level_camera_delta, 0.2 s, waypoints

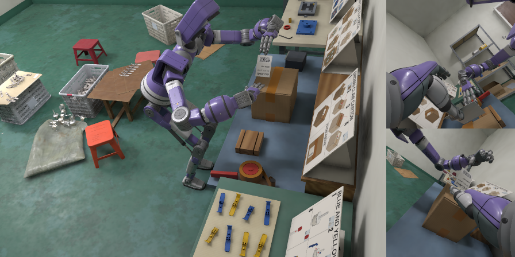R 141 1129 1380, 15 94 30, 41 -34 84, 29, tips 55 104 74, 27 143 98, 4 153 102, -18 145 98. L 228 960 1558, -26 69 -67, 25 72 65, 96, tips 16 7 123, 21 -106 124, 4 -106 125, -12 -107 122. Base. Camera 1326, -10 67 73, 99 14 0

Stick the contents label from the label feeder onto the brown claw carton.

R500500500500500500501t500500500i500502497m500499500r500499500 L500505500t499500500i500500500m500500500r500500500 B500500500
